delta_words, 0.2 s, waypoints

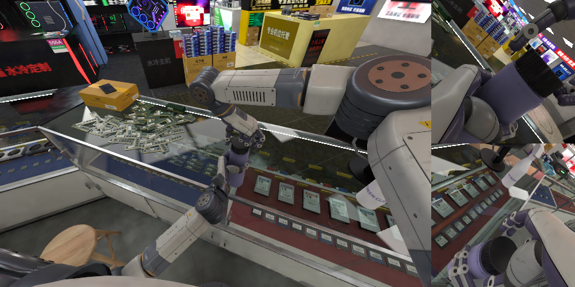R 87 374 377, 1 100 -3, 99 -2 -13, 77, tips 14 -1 124, 24 91 125, 6 91 125, -10 41 60, -22 40 55. L 104 459 386, 87 7 50, 50 2 -87, 37, tips 15 -19 123, 20 -72 124, 4 -70 124, -12 -73 121, -27 -81 109. Head 12 45. Camera 1565, 0 71 71, 100 0 0

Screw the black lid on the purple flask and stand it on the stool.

R up 13 ccw 4 close 1t501502500i500501500m500501500r500501503l501499503 L right 0 tipaway 0 close 15t502467492i499519497m501510496r500503500l501503500 E500500
